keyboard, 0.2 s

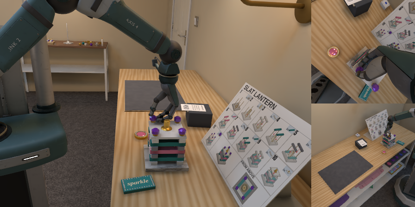R 19 386 800, -59 80 -13, 78 60 17, 15, tips 15 32 124, 22 61 126, 4 63 125. Base. Camera 545, 2 39 92, 100 -5 0

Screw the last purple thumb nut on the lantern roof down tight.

> d1 s2 e18 x15
